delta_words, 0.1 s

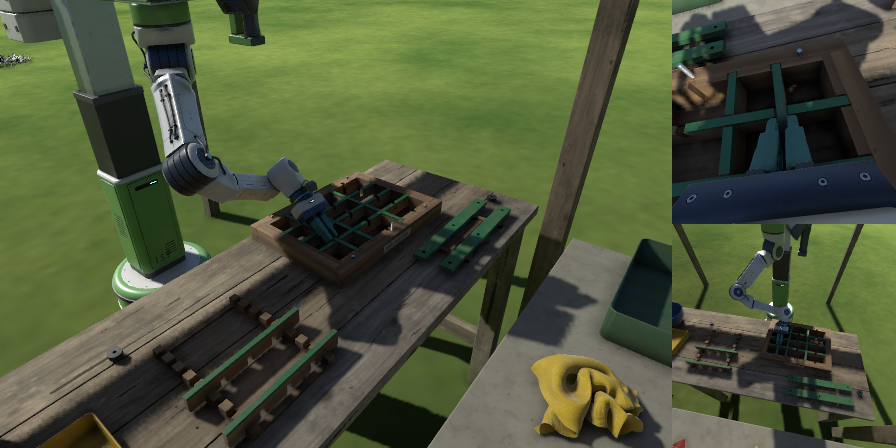R -34 697 1052, 57 64 -51, -67 0 -74, 11. Base. Camera 748, -1 53 85, 100 2 0

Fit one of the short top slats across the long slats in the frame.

R down 2 open 12 B500500500
